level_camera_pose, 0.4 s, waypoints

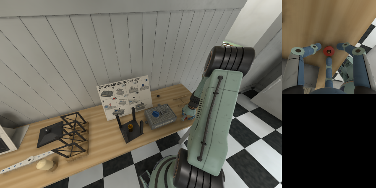R 374 706 421, 0 100 1, 19 1 -98, 48, tips 0 -32 146, 27 16 147, -27 16 146. Base. Camera 724, 0 71 70, 100 0 0
R594676355500600501519501402048t500500500i500500500m500500500 B500500500

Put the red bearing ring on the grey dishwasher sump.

R594676355500600501519501402024t500511500i490494500m510495500
